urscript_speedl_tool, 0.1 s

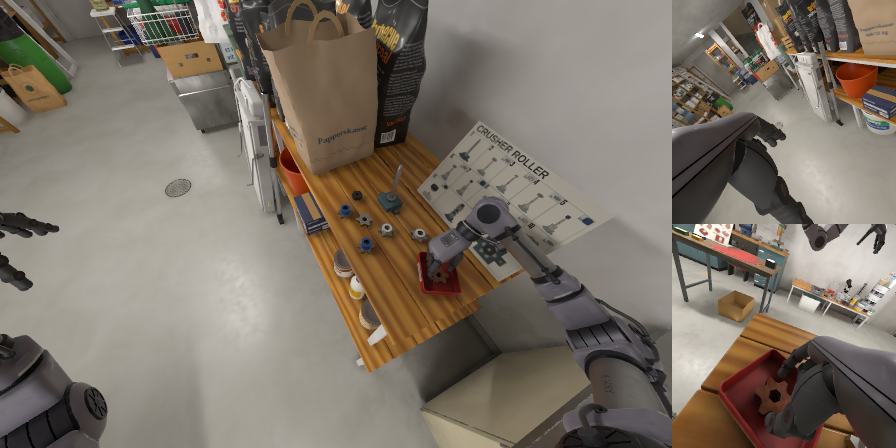R 318 647 260, 10 97 -22, -96 4 -27, 31, tips 15 15 124, 23 78 126, 5 44 74, -11 40 66, -27 38 59. L -551 372 181, 0 100 0, 36 0 -93, 96, tips 15 12 123, 26 -105 124, 5 -106 125, -16 -106 122, -40 -102 103. Base. Camera 682, 0 83 55, 100 0 0

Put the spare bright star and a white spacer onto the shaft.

speedl(in_tool([-0.026, -0.016, -0.081, -0.19, 0.06, 0.39]), a=5) # right
rq_move(162) # right
set_thumb([0.000, 0.000, 0.000]) # right
set_index([0.000, 0.000, 0.000]) # right
set_middle([0.000, 0.000, 0.000]) # right
set_ring([0.000, 0.000, 0.000]) # right
set_little([0.000, 0.000, 0.000]) # right
speedl(in_tool([0.000, 0.000, 0.000, 0.00, 0.00, 0.00]), a=5) # left
rq_move(0) # left
set_thumb([0.000, 0.000, 0.000]) # left
set_index([0.000, 0.000, 0.000]) # left
set_middle([0.000, 0.000, 0.000]) # left
set_ring([0.000, 0.000, 0.000]) # left
set_little([0.000, 0.000, 0.000]) # left
set_base([0.000, 0.000, 0.00])
